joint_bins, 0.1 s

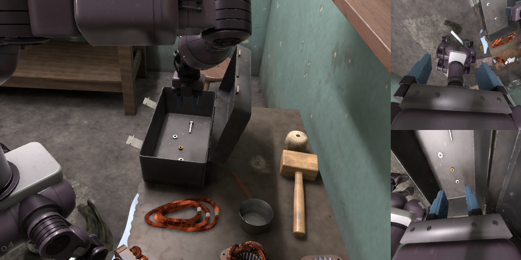R joints 100 60 -108 102 -99 51 30, 627 -206 201, 0 1 -100, 62 -79 -1, 38. L joints 113 60 -57 129 -70 100 -82, 488 80 580, 0 0 -100, 0 -100 0, 94. Torso joints 140. Camera -26 -896 857, 55 55 -63, 73 -69 4

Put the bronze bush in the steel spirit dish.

120 121 128 118 123 123 128 102 128 128 128 128 128 128 128 255 128
